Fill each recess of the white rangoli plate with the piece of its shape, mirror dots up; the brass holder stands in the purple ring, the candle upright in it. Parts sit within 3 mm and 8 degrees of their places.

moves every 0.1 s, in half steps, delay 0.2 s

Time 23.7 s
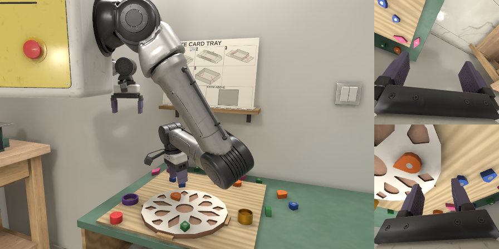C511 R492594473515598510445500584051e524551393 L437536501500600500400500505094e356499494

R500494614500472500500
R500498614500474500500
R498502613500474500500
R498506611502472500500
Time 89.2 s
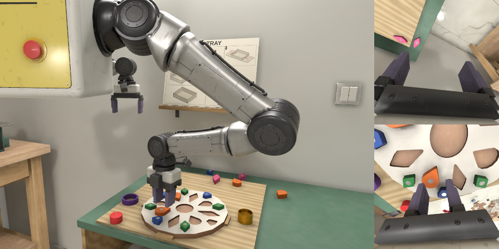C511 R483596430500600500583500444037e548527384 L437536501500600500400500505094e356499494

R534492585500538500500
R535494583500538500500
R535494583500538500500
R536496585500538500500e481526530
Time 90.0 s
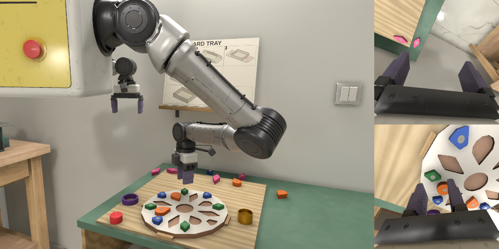C511 R499593466500600499539499408040e544533398 L437536501500600500400500505094e356499494

R535502583500538500500
R534504585500538500500
R536504585502538498500
R535506583502538498500
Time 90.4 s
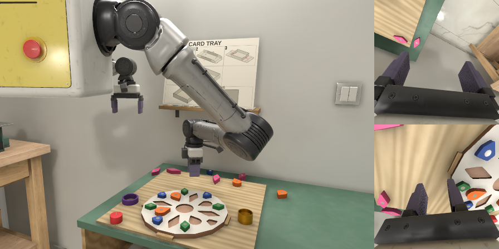C511 R507594484499600499511500401040e539538408 L437536501500600500400500505094e356499494

R533508583500538500500
R533512583500538500500
R535512583502538498500
R535516581502538498500
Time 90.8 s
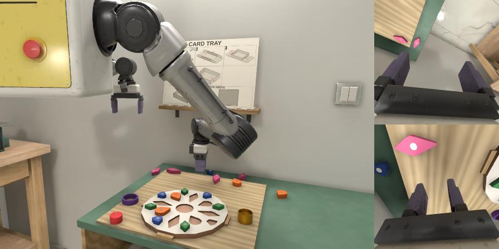C511 R514595502499600499482499402040e533541421 L437536501500600500400500505094e356499494

R535520581502538498500
R531522576500534498500
R526522562500528498500
R520522546502522500500
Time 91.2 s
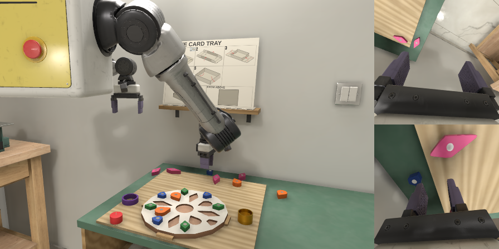C511 R522599519500600500456500410040e524541436 L437536501500600500400500505094e356499494

R515520531502518498500
R510514519502512498500
hold
hold
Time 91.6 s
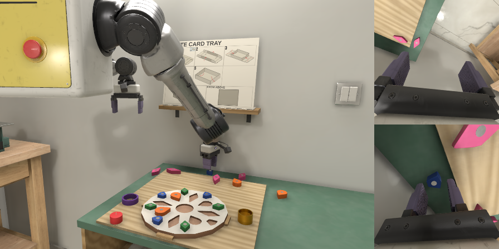C511 R525603528500600499442499419040e517538449 L437536501500600500400500505094e356499494

hold
hold
R502514500500498500500
R504524498500496500500
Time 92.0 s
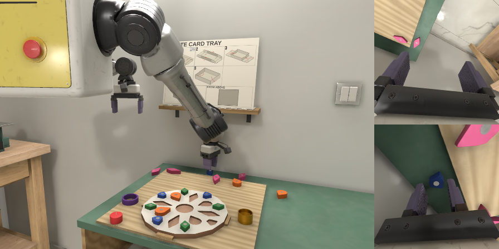C511 R526604529500600500441500419040e517537450 L437536501500600500400500505094e356499494

R502526498
R502522498
R500514500
R500508502
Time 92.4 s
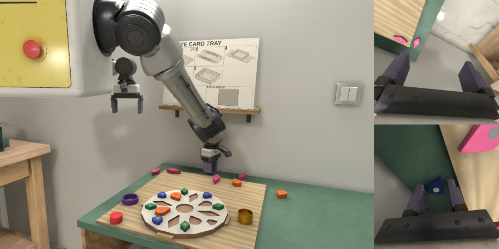C511 R526608528500600500443500418040e515538451 L437536501500600500400500505094e356499494

R500504502
hold
hold
R500500498500500500460
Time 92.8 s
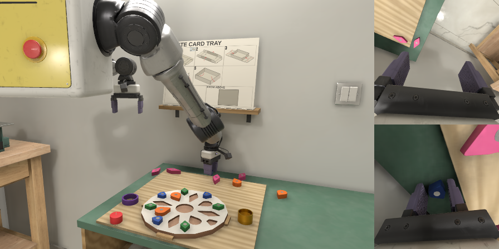C511 R526610528500600500443500418040e514537452 L437536501500600500400500505094e356499494

hold
R500500500
hold
hold
hold
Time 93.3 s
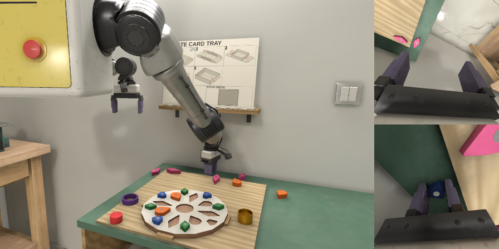C511 R526610528500600500443500418029e514538452 L437536501500600500400500505094e356499494

R500488500
R500468500
R501456486500494500500
R500458460500484500500
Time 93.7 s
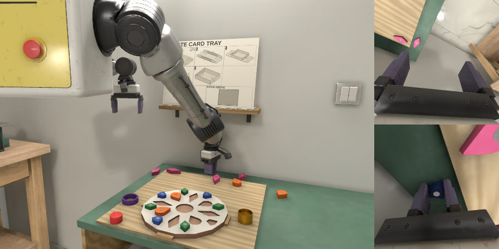C511 R526609528500600500443500418028e515538451 L437536501500600500400500505094e356499494

R496466432498474500500
R494470410498466502500
R495474400498462502500e557510399
R495480396498462500500
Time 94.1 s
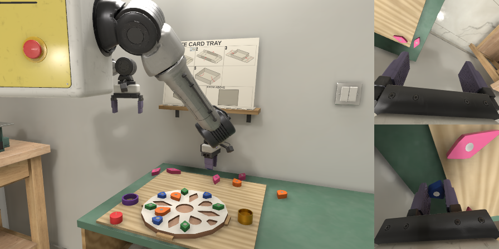C511 R526600521501600500452501412028e523540440 L437536501500600500400500505094e356499494

R493486396500462500500
R495488396500462502500
R495492394498462502500
R495494394498462500500
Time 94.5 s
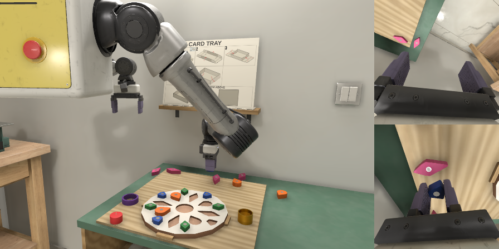C511 R524595500501600501478501403028e535540419 L437536501500600500400500505094e356499494

R495496394498462500500
R495498394498462502500e543448422
R495500396498462502500e540442426
R495502394500462500500e539432436
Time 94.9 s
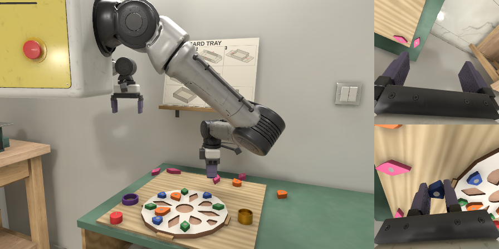C511 R523594480501600501502501400028e546531400 L437536501500600500400500505094e356499494

R495502396500462500500e537426445
R495504396498462500500
R495506396498462500500
R495510398500462500500
